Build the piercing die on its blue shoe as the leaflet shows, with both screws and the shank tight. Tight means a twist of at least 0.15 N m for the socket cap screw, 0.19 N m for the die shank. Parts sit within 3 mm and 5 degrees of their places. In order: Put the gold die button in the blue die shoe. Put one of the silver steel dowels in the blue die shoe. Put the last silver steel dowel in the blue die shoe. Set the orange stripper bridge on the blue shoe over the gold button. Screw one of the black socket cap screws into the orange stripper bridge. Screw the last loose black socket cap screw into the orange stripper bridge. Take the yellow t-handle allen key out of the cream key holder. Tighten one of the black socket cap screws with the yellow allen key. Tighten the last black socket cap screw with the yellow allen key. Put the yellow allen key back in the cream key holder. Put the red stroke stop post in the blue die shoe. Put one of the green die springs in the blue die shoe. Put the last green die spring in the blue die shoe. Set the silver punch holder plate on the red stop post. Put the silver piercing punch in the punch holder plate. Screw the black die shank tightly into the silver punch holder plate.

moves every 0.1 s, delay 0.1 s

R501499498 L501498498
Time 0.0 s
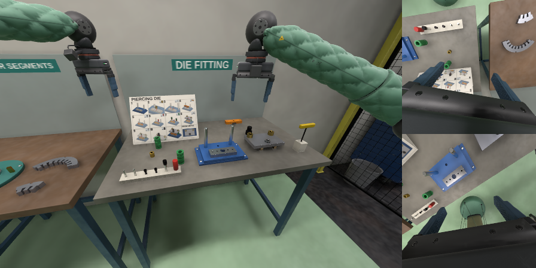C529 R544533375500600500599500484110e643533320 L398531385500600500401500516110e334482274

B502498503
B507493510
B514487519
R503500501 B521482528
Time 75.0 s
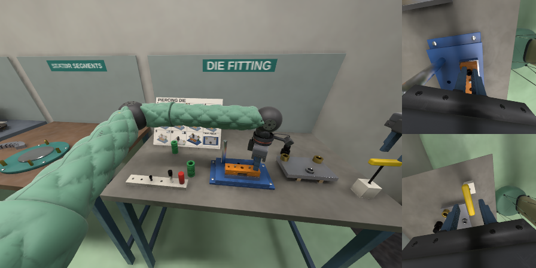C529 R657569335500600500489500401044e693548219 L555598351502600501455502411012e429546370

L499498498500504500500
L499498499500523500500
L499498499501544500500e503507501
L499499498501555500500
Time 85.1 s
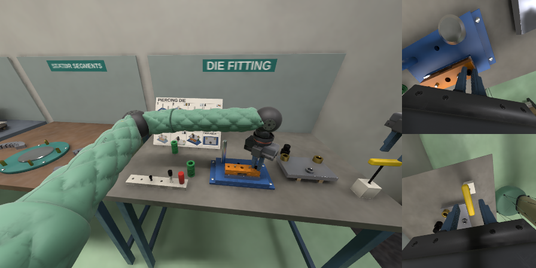C529 R657569335500600500489500401044e692548219 L555598351502600500556499417012e430557371

L499499499502554500500
L499499499501533500500
L498499499501512500500
hold
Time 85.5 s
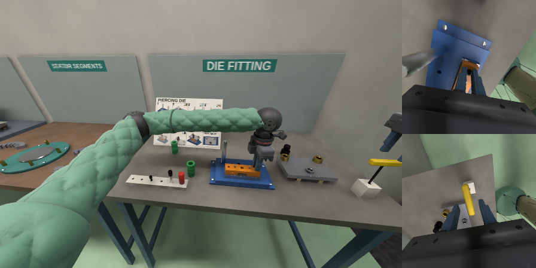C529 R657569335500600500489500401044e693549219 L555598351502600500500500400012e430557371

L498499499500500500500
L498499499500500500514
L499499499500500500504
hold
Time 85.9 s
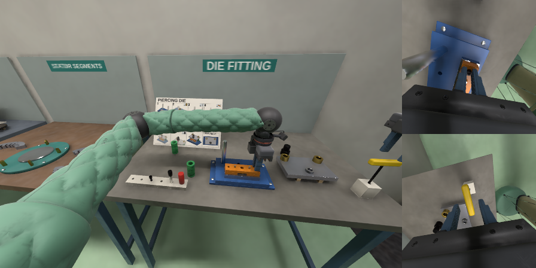C529 R657569335500600500489500401044e692549219 L555598351502600500497500400016e430557371

L499498499
L499498499500495500500
L499498499500476500500
L499498499499456500500e504501501
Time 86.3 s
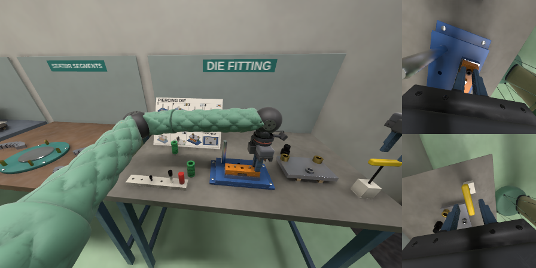C529 R657569335500600500489500401044e693549219 L555598351502600500504500400016e430557371

L499499499499446500500
L499499499499444500500e504500500
L499499499499443499500
L499498500499443499500e502499500
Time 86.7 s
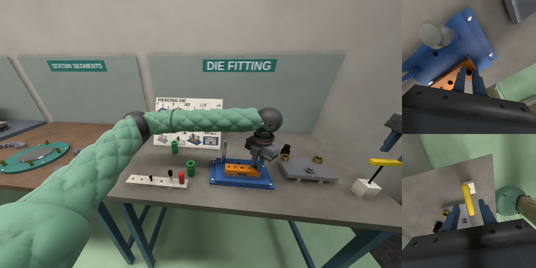C529 R657569335500600500489500401044e693549219 L555598351502600500566499425016e430556371

L498498499499443500500
L499498499499443500500
L499499499499443500500e505499500
L499498499499444499500
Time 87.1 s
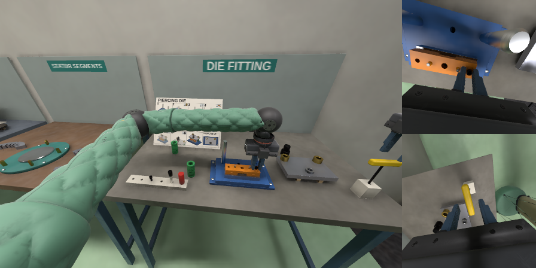C529 R657569335500600500489500401044e693549219 L555598351502600500600498499016e430555371

L499498499499444499500
L499498499498443499500e504500500
L499498499498443500500
L499498499499444500500
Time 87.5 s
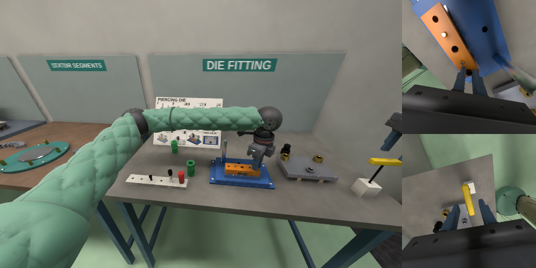C529 R657569335500600500489500401044e693548219 L555598351502600500560498580016e430553371

L499499499499444500500e504499500
L499499499499444499500
L499498500499444499500
L499498499498444500500
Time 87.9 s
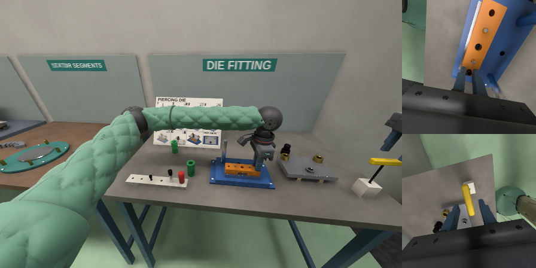C529 R657568335500600500489500401044e693548219 L555597351502600501491500600016e429551371

L498499499498444500500e505498500
L499499499499444500500
L499498499499444500500
L499499499499444499500e503499500
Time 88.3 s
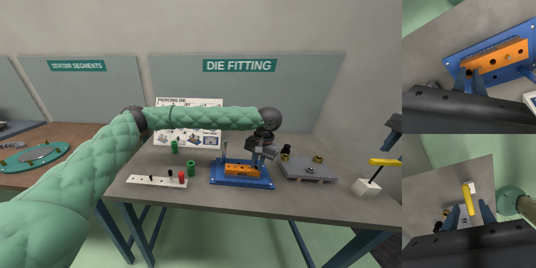C529 R657569335500600500489500401044e693548219 L555598351502600500421501561016e430551370

L499498500499443499500
L499498499499443500500
L499498499499442500500e505497500
L499498499499443499500
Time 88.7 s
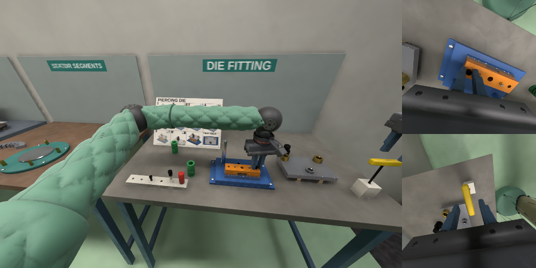C529 R657569335500600500489500401044e693549219 L555598351502600500404502473016e430548370

L498498499499443499500
L498499499499447500500e504497500
L499499499499466500500
hold
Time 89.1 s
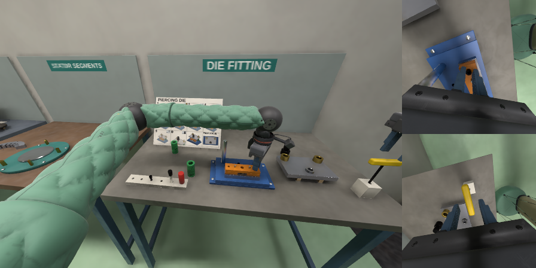C529 R657569335500600500489500401044e693548219 L555598351502600500450501413016e429546370

L499498499500498500500
L499498499500500500484
hold
hold
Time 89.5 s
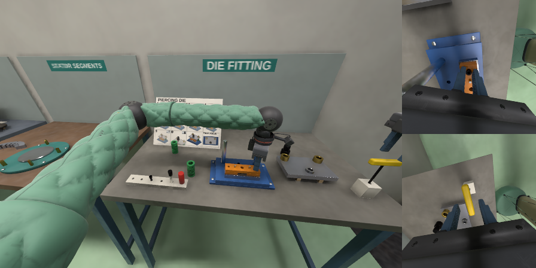C529 R657569335500600500489500401044e693548219 L555598351502600500454501411016e429546370

hold
L498498499501504500500
L498498499501523500500
L498498499501544500500
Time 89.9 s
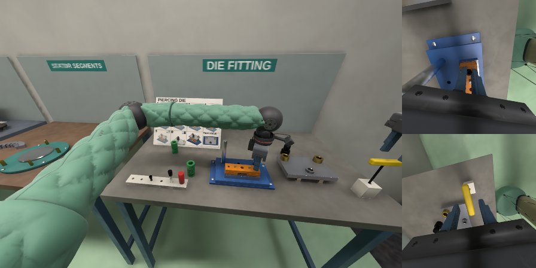C529 R657569335500600500489500401044e693548219 L555598351502600500453501412012e429546370

L498498499501555500500
L499499499501556500500e503507501
L499499499501556500500
L499499499502556500500
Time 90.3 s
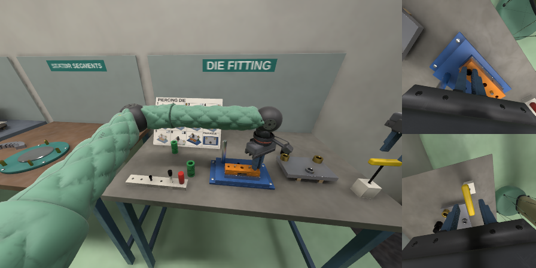C529 R657569335500600500489500401044e692548219 L555598351502600500403502474012e429550370

L499499499502557500500e505505500
Re500502505 L499499499501556500500
L498499499501558500500
L498499499501557500500
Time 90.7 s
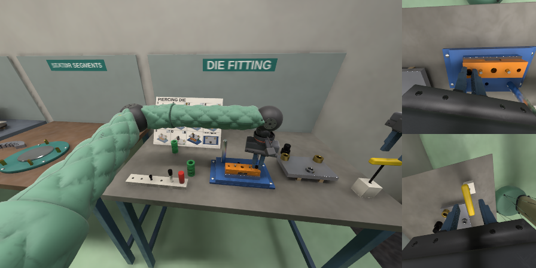C529 R657569335500600500489500401044e693548219 L555597351502600500411502546012e429549370

L498499499501556500500
L499499499502556500500
L499499499502556500500e506503500
Re500499503 L499499499502556501500
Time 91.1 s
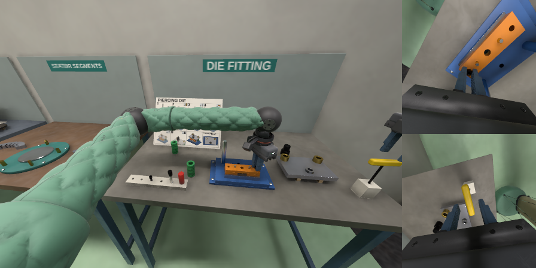C529 R657569335500600500489500401044e693549219 L555598351503600500474501597012e429553370

L499499499502556501500
L499499499502557500500
L499499499501557500500
L499499499501557500500
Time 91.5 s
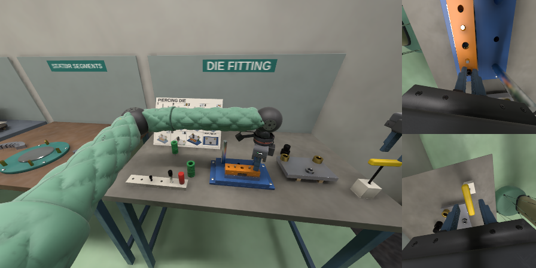C529 R657569335500600500489500401044e693548219 L555598351502600500563498578012e430554371

L499499499501556500500
L499499499502556500500e504502500
Re500499503 L499499499502558500500
L498499499501557500500
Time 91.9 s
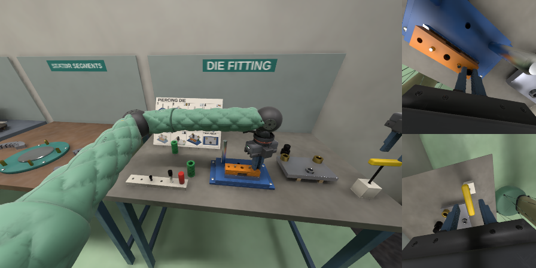C529 R657568335500600500489500401044e693548219 L555597351502600500600498507012e430553371

L498499499501557500500
L498499499501557500500
L498499499501557500500
L498499499501557500500e504504500
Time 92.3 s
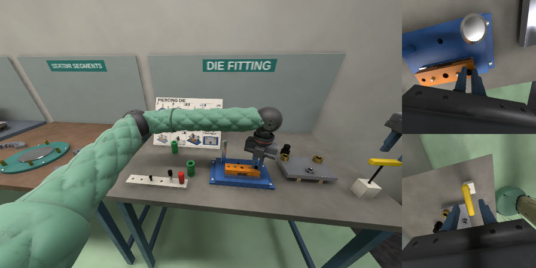C529 R657569335500600500489500401044e692548219 L555598351502600500572499430012e430556371

L498499499501556500500
L498499499501552500500
L498499499501534500500
hold
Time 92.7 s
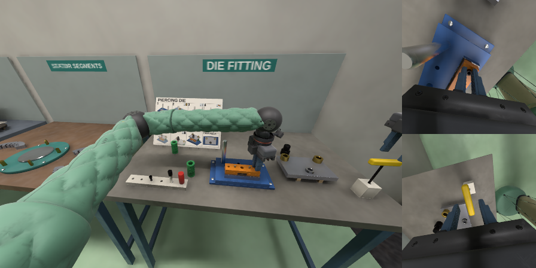C529 R657569335500600500489500401044e692548219 L555598351502600500509500400012e430557371

hold
hold
L498498499500500500514
L498498499500500500504
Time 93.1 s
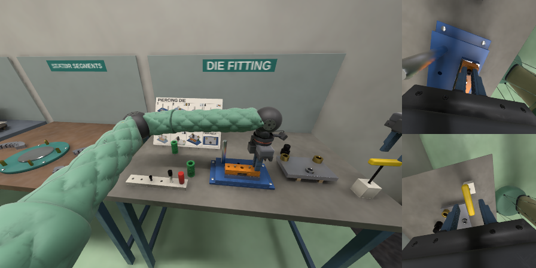C529 R657569335500600500489500401044e692548219 L555598351502600500498500400012e430557371

hold
hold
L500499499
hold
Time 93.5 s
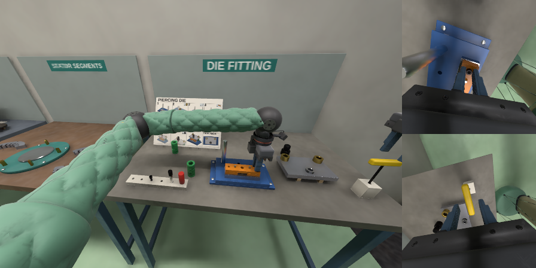C529 R657569335500600500489500401044e693548219 L555598351502600500498500400016e430557371

L499499499500487500500
L499498499500465500500e503499501
L499498499499450500500
L499498499499445500500e504499500
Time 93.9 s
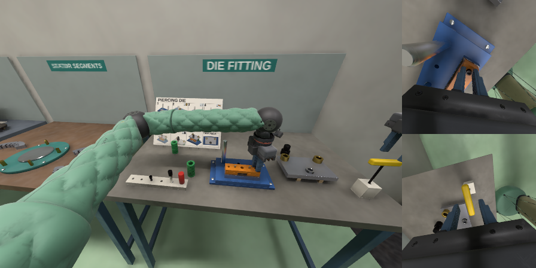C529 R657569335500600500489500401044e693548219 L555598351502600500540500408016e430556371

L499499499499443500500
L499498499499443499500
L499498499499444499500e503499500
L498499499499443500500
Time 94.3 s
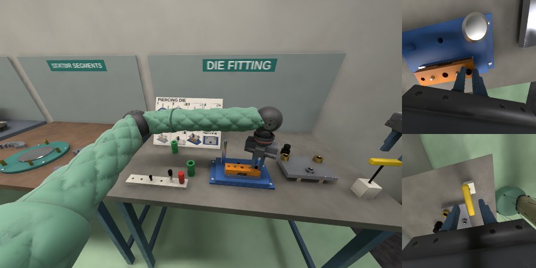C529 R657569335500600500489500401044e693548219 L555598351502600500595498469016e430555371

L498499499499444500500
L499499499499444500500e504499500
L499498500499443499500
L499498499499443499500
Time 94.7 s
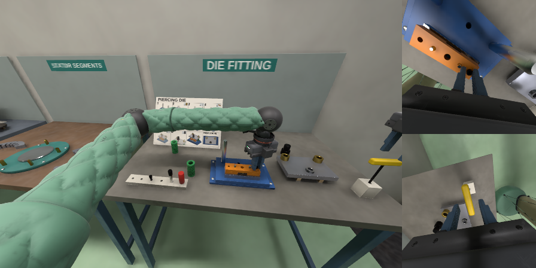C529 R657568335500600500489500401044e693548219 L555597351502600501587498549016e430553371

L499497499498444500500
L499498499498443500500e504499501
Re500497504 L499498499499444500500
L499498499499444500500e504497500
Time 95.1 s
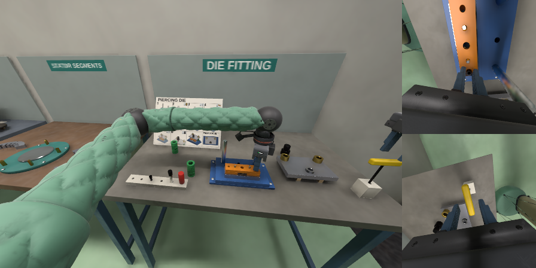C529 R657570335500600500489500401044e692549219 L555599351502600500533499594016e430555370

L499501499499443500500
L500497500499444499500
L499499499499444499500
L498499499499444500500e504497500
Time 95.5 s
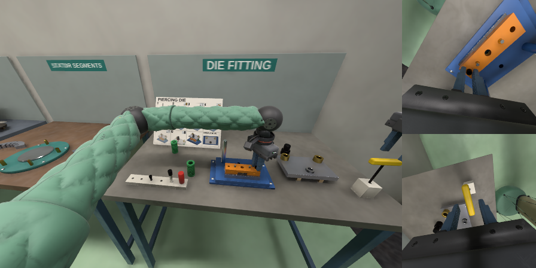C529 R657569335500600500489500401044e692548219 L555597351502600500453501588016e430551370

L498498499499443500500
L499498499499444499500
L499498499499444499500
L499498499499442500500e505497500
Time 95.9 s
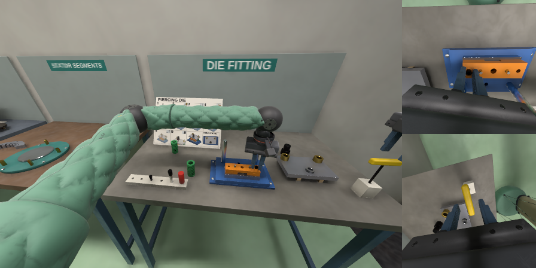C529 R657569335500600500489500401044e693548219 L555597351502600501401502514016e429550370

L499498499499443500500
L499498499499443499500
L499499499499445499500e503497500
L499499499498443499500
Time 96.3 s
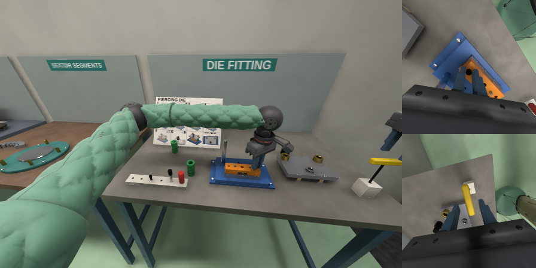C529 R657568335500600500489500401044e692548219 L555597351502600501416502445016e429548370

L499498499499455499500
L498499500500477500500
hold
L499499499
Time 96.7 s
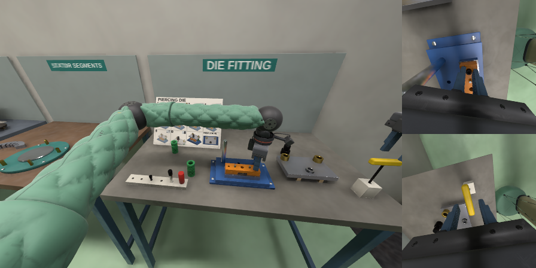C529 R657569335500600500489500401044e693548219 L555597351502600501455501411016e429546370

L499498499500501500484
L499498499
hold
hold
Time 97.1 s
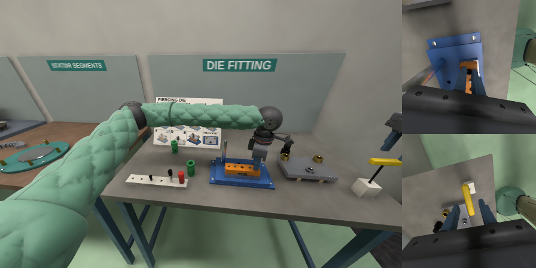C529 R657569335500600500489500401044e693548219 L555597351502600501454501411012e429546370

L499499499500512500500
L499499499501534500500
L499499499501550500500e503507501
L499499498501557500500
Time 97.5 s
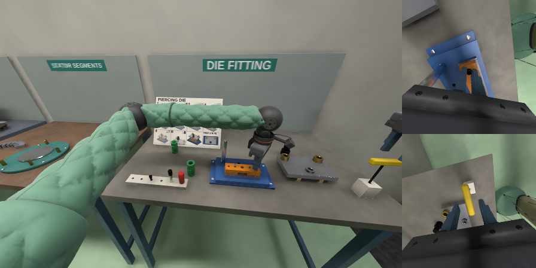C529 R657569335500600500489500401044e693548219 L555597351502600501429502430012e429547370

L499499498501557500500
L499499498501556500500e505505500
L499499498501557500500
L499499498501557500500
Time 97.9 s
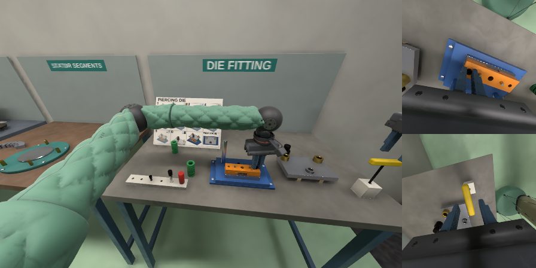C529 R657568335500600500489500401044e693548219 L555596351502600500401502516012e429548370

L498499498501557500500
L498499498501557500500e504505501
Re500496504 L498499498502556500500
L498499498502556501500
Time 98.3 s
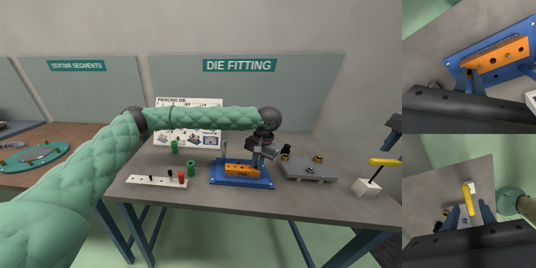C529 R657570335500600500489500401044e692549219 L555599351503600500445501584012e429553370

L498499499501558501500
L498499499501557501500e506503500
L498499499501557500500
L498499499502557500500
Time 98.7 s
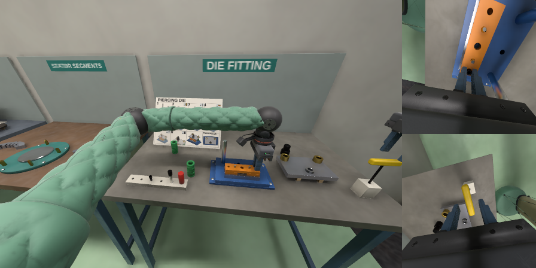C529 R657569335500600500489500401044e692548219 L555597351503600500516500599012e429552371

L498499499502556500500
L498499499502557500500e506502500
L498499499502557501500
L498499499502556500500
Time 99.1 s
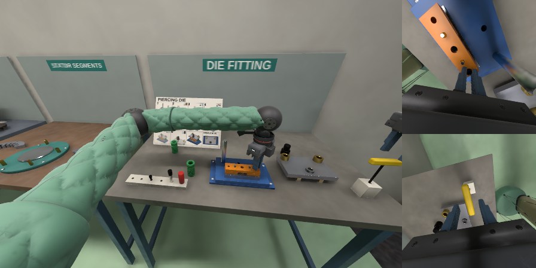C529 R657569335500600500489500401044e692548219 L555597351502600500589498546012e430553371

L498499499502557500500
L498499499502556500500e505503500
L498499499501556500500
L499499499501556500500
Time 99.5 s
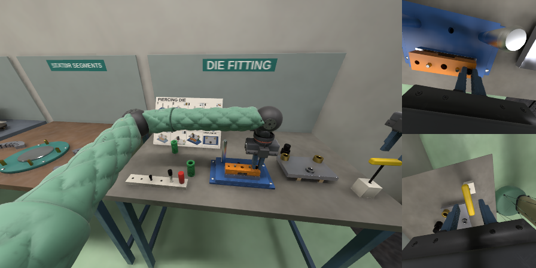C529 R657568335500600500489500401044e693548219 L555597351502600500594498466012e430554371

L499499499502558500500e505505501
L499499499502556500500
L499499499501556500500
L499499499501556501500e504503501
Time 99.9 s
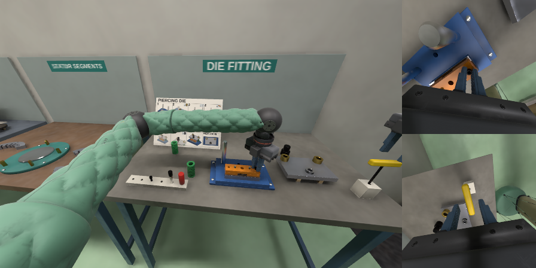C529 R657570335500600500489500401044e693549219 L555599351502600500547499412012e430557371

L499499499501545500500
L499499499501522500500
hold
hold
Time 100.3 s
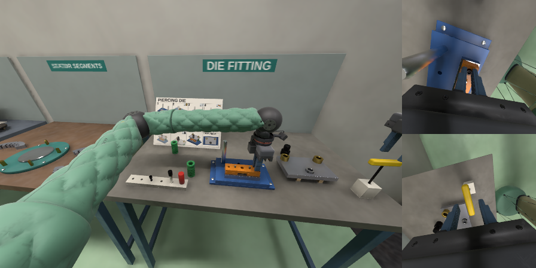C529 R657569335500600500489500401044e693549219 L555598351502600500498500400012e430557371

L499499499500500500514
L499499499500500500504
hold
hold
L499498499
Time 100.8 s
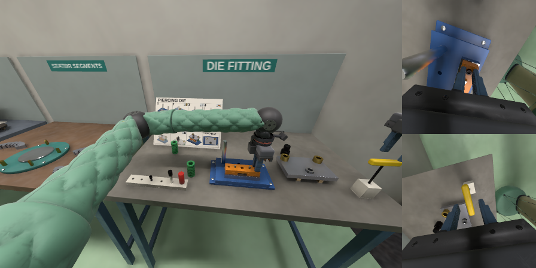C529 R657569335500600500489500401044e693549219 L555598351502600500498500400016e430557371

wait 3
L499492499
L496486499500498500514
L484483499500487500500
L469484499500473500500
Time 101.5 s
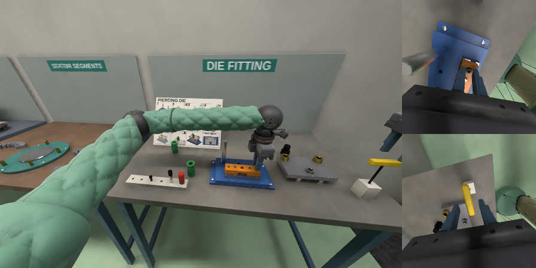C529 R657569335500600500489500401044e692549219 L554595351502600500502500400026e428554370

L455489499500460500500e460495496
L446494498500452500500e452495493
L443497498500449500500e450495490
L444498498500449501500
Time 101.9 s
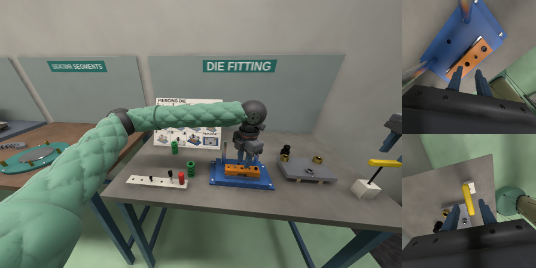C529 R657569335500600500489500401044e693549219 L535591351502600501558500418030e408551367

L443496498499448501500
L443497498499448500500
L444498498499449500500e449498480
L444497498499449501500e447494477
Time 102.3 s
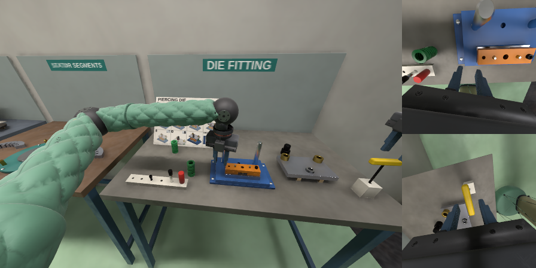C529 R657568335500600500489500401044e693548219 L514590350501600501596500472030e389550362

L442497498500447501500
L444498498500449500500
L443496498500448500500
L443498498499449500500e450500464
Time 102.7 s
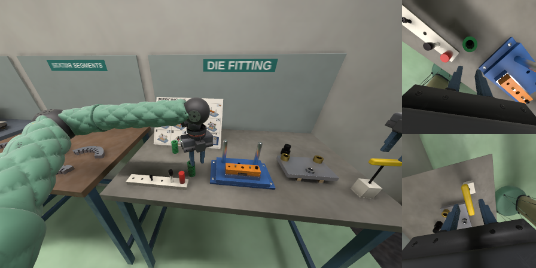C529 R658569335500600500489500401044e693549219 L488589350500600501584500554030e360549346

L444498498499449500500e449497460
L445497498500449500500
L444497497500449500500
L444498498500449500500
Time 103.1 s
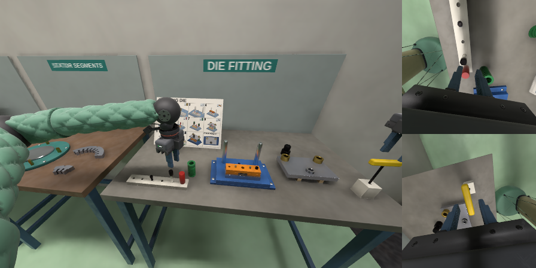C529 R658569335500600500489500401044e694549219 L468589349500600500533500594030e344548332

L449506498499454500500
L459514499500462500500e473507464
L475522500500477500500e484508478
L490525499e495507492
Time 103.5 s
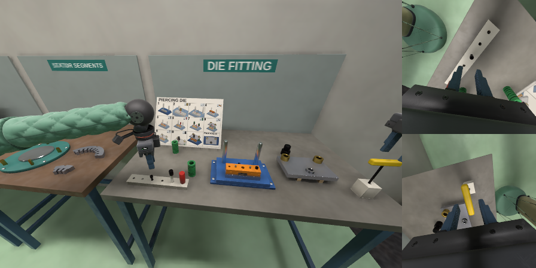C529 R658569336500600500489500401044e694549219 L447592349500600500467500594030e327551312

L498521499e501508501
L500512500e502506503
L500504499500500500500
hold
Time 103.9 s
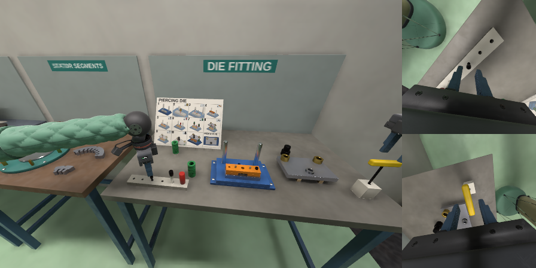C529 R658570336500600500489500401044e694549219 L445601349500600500460500592030e325554309

hold
hold
hold
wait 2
L499505499
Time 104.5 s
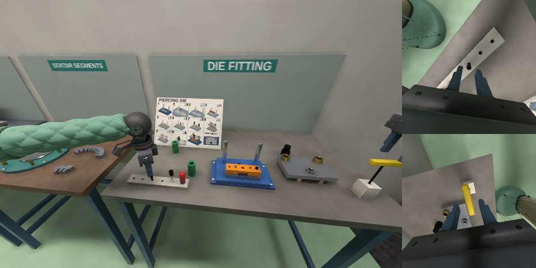C529 R658569336500600500489500401044e694549219 L445601349500600500460500592030e325553310

L499510499
L499514500
L500514500
L500511499
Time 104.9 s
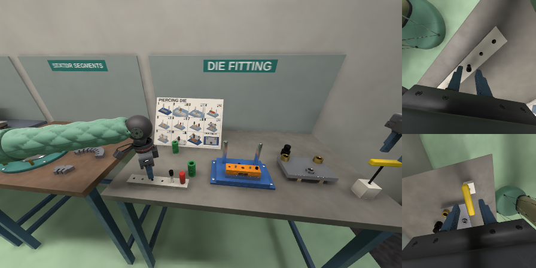C529 R658569336500600500489500401044e694549219 L445606349500600500460500592030e325556310

L499506499
L499503499
hold
L499499499
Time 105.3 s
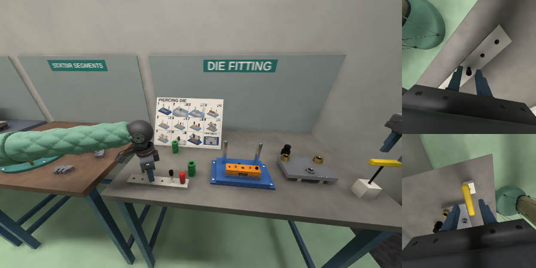C529 R658569336500600500489500401044e694549219 L445609349500600500460500592030e325556310

L499499499500500500470
hold
hold
hold
